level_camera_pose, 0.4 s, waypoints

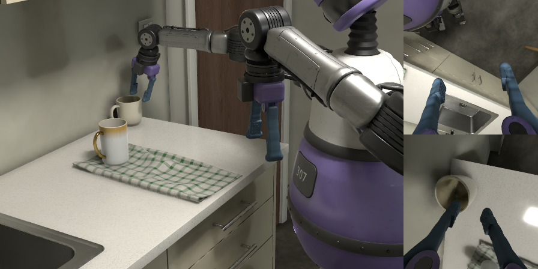R -222 644 2131, -24 96 17, 78 29 -55, 40. L 101 435 1116, 0 100 0, 23 0 -97, 100. Camera 763, -1 35 94, 100 2 0
R444661783476596517578529445040 L525609529500600500523500403100

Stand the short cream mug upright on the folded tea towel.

R442673786476596517578529444040
